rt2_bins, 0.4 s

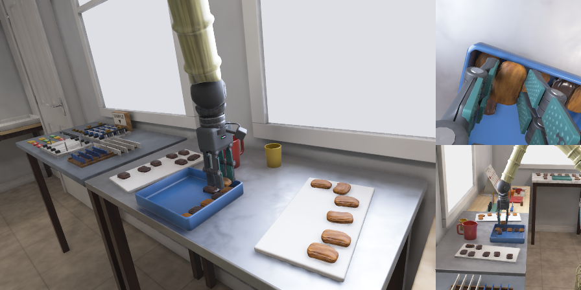R 663 -229 73, 1 0 -100, -100 -4 -1, 35. Base. Camera 193 -710 391, 67 68 -32, 68 -73 -12

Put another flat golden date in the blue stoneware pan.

0 103 170 124 129 128 122 178 128 128 128
